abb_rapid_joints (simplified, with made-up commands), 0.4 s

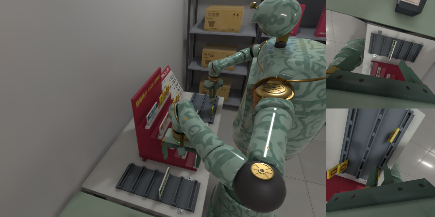R joints 30 70 -50 126 92 -99 -52, 324 -325 105, 0 0 -100, -73 -68 0, 16. L joints 87 91 -87 138 120 -105 -6, 294 367 246, 0 0 -100, 100 7 0, 110. Torso joints 378. Base. Camera 138 834 824, 35 -74 -58, -91 -40 -3
T_ROB_R: MoveAbsJ [30.3,70.1,-50.3,125.8,92.1,-99.1,-52.4], v10, fine, tool0;
T_ROB_R: g_MoveTo 16.1;
T_ROB_L: MoveAbsJ [87.5,91.4,-86.6,137.7,119.9,-105.2,-6.1], v10, fine, tool0;
T_ROB_L: g_MoveTo 109.9;
Set_torso [378.2];
Set_base [0.0,0.0,0.0];

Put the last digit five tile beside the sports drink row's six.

T_ROB_R: MoveAbsJ [26.0,78.9,-47.4,117.6,92.9,-86.1,-34.4], v200, fine, tool0;
T_ROB_L: MoveAbsJ [87.5,91.4,-86.6,137.7,120.0,-105.3,-6.0], v10, fine, tool0;
T_ROB_L: g_MoveTo 110.0;
